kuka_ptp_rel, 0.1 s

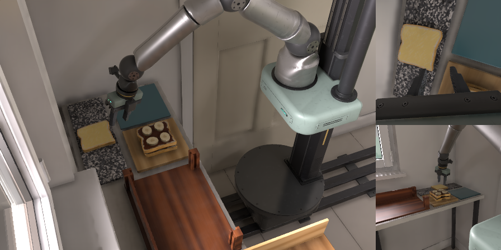R joints -7 45 -13 87 8 33 63, 690 -34 91, 27 -9 -96, -91 -35 -23, 44. Torso joints 476. Base. Camera 840 1005 1118, -25 -65 -72, -93 36 -1

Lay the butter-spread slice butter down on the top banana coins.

PTP_REL {A1 1.14, A2 2.70, A3 -0.19, A4 -4.26, A5 2.53, A6 2.60, A7 3.51}
